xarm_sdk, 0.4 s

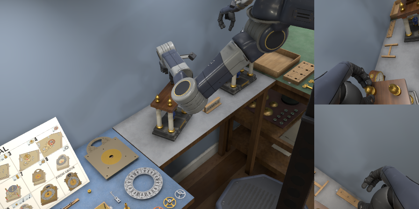R 444 -281 1133, 0 0 -100, 98 -18 0, 28, tips 15 25 125, 24 68 125, 6 68 125, -10 40 66, -21 39 59. L 500 123 1036, 0 1 -100, -55 83 1, 20, tips 15 -29 124, 24 -64 125, 6 -65 125, -10 -40 60, -21 -39 55. Base. Camera -210 1108 1889, 49 -60 -63, -80 -59 -7
right.set_servo_cartesian([443.8, -281.3, 1133.0, 179.7, 0.2, 79.5])
right.set_gripper_position(244)
right.move_thumb(14.7, 25.4, 124.7)
right.move_index(23.7, 67.9, 125.4)
right.move_middle(6.2, 68.1, 125.2)
right.move_ring(-9.8, 40.2, 65.8)
right.move_little(-21.3, 39.2, 59.2)
left.set_servo_cartesian([500.3, 123.2, 1035.6, 179.4, 0.2, -146.3])
left.set_gripper_position(178)
left.move_thumb(15.2, -29.5, 124.1)
left.move_index(24.0, -64.2, 125.2)
left.move_middle(6.4, -64.9, 125.0)
left.move_ring(-9.6, -39.9, 60.5)
left.move_little(-21.4, -39.0, 54.7)
base.move(0.0, 0.0, 0.0)

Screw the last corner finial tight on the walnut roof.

right.set_servo_cartesian([444.0, -281.3, 1133.2, 179.7, 0.3, 79.5])
right.set_gripper_position(245)
right.move_thumb(14.6, 25.5, 124.7)
right.move_index(23.7, 68.0, 125.4)
right.move_middle(5.7, 68.4, 125.1)
right.move_ring(-9.8, 40.2, 66.1)
right.move_little(-21.0, 39.1, 59.2)
left.set_servo_cartesian([500.2, 121.7, 1036.1, 179.5, -0.1, -104.7])
left.set_gripper_position(189)
left.move_thumb(15.4, -29.2, 124.1)
left.move_index(24.0, -65.2, 125.2)
left.move_middle(6.4, -65.2, 125.0)
left.move_ring(-9.6, -39.5, 63.4)
left.move_little(-20.7, -38.8, 58.7)
base.move(0.0, 0.2, 0.0)
